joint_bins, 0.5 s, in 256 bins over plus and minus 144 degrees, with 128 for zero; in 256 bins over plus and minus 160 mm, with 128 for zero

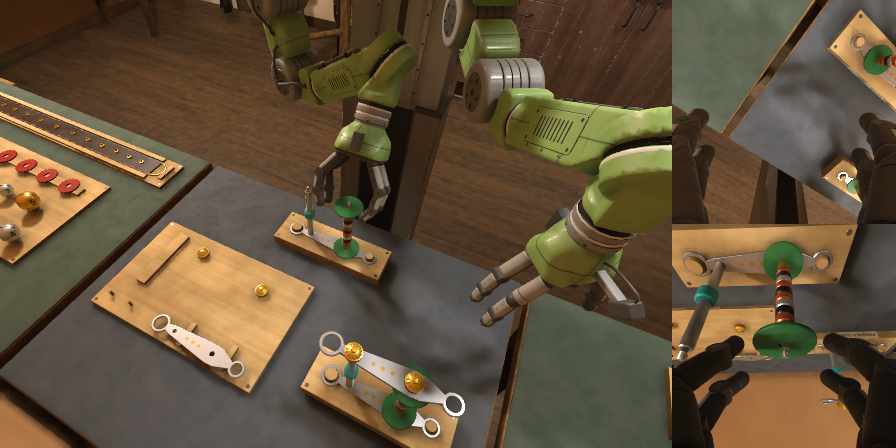R joints -66 -12 20 117 97 134 92, 347 71 1036, 57 0 -82, 0 100 0, 69, tips 18 -42 147, 18 43 147, -18 42 146, -18 -42 146. L joints 30 -21 84 54 108 162 -156, 422 395 1081, 0 0 -100, 59 -81 0, 126, tips 18 74 147, 18 -74 147, -18 -74 147, -18 74 147. Torso joints 839. Base. Camera 768 258 1540, -57 -28 -77, -45 89 1

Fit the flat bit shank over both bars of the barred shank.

144 127 135 130 141 132 100 78 128 140 128 128 116 128 128 117 128 128 139 128 128 128 128 128 128 128 128 255 128 128 128 128 128 128 128 128 128 128 128 128 128 128 128 128
